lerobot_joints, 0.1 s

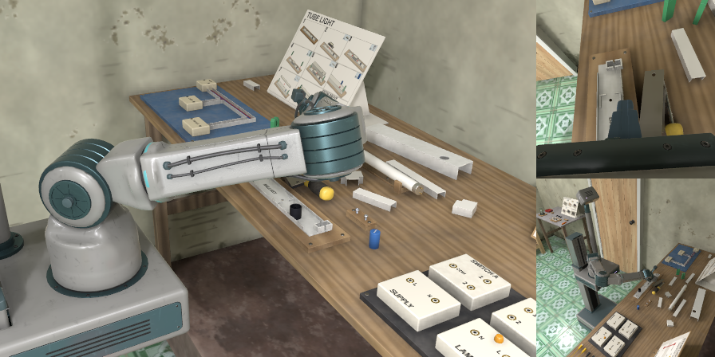R joints 40 76 78 105 133 -40 -40, 554 231 927, -3 69 -72, 99 -6 -10, 0. Torso joints 536. Base. Camera -136 -902 1528, 45 78 -44, 87 -50 1
{"j1.pos": 39.6, "j2.pos": 76.4, "j3.pos": 78.4, "j4.pos": 104.7, "j5.pos": 132.9, "j6.pos": -40.3, "j7.pos": -40.0, "grip.pos": 0, "t1.pos": 536.0, "forward.pos": 0.0, "left.pos": 0.0, "turn_left.pos": 0.0}

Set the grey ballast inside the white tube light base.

{"j1.pos": 32.6, "j2.pos": 67.7, "j3.pos": 74.4, "j4.pos": 101.7, "j5.pos": 132.2, "j6.pos": -44.7, "j7.pos": -31.8, "grip.pos": 0, "t1.pos": 536.0, "forward.pos": 0.0, "left.pos": 0.0, "turn_left.pos": 0.0}
